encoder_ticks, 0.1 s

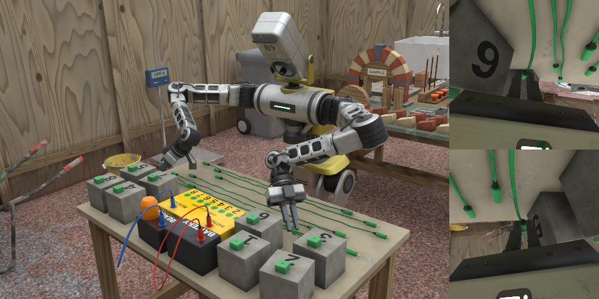R joints 99 53 -118 116 50 -95 -49, 454 -343 61, 35 -60 -72, 88 47 3, 13. L joints 100 46 -120 117 51 -95 -47, 459 304 60, 39 57 -72, -84 54 -3, 13. Torso joints 303. Base. Camera 1355 965 724, -65 -67 -35, -70 71 -5
3170,2648,706,3372,2611,962,1488,13,3186,2577,687,3378,2631,969,1516,13,303,0,0,2048

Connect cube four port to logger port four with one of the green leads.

3232,2649,761,3364,2714,912,1491,0,3248,2580,738,3373,2730,927,1532,0,305,0,0,2048
